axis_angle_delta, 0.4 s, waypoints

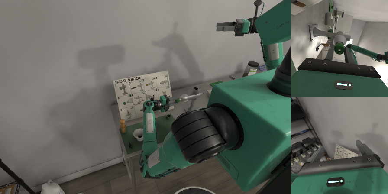R 496 -168 617, 67 73 -10, 73 -68 -5, 110. L 562 -25 146, -1 -100 -1, -1 -1 100, 33. Base. Camera -122 471 796, 74 -29 -60, -37 -93 -1

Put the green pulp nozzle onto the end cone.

right position: 0.0 0.0 0.0; rotation: -0.59 -0.80 -0.11 0.1
left position: 0.0 -0.9 0.0; gripper: 2.0
base: 0.0 0.0 0.0
